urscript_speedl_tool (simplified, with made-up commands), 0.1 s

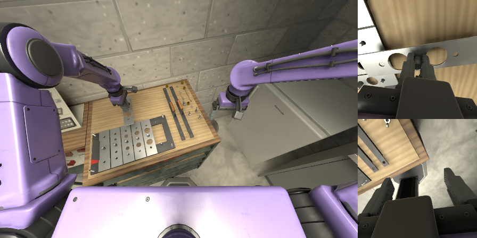R 195 434 287, 0 100 0, 100 0 0, 94. L -304 551 421, 0 100 0, 3 0 100, 14. Base. Head 0 58. Camera 631, 0 85 53, 100 0 0

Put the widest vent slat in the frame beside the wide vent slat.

right: speedl(in_tool([0.000, 0.000, 0.000, 0.00, 0.00, 0.00]), a=5)
right: rq_move(0)
left: speedl(in_tool([-0.190, -0.123, -0.006, 0.00, 0.00, 0.00]), a=5)
left: rq_move(254)
set_base([0.000, 0.000, 0.00])
set_head([0.00, 0.00])
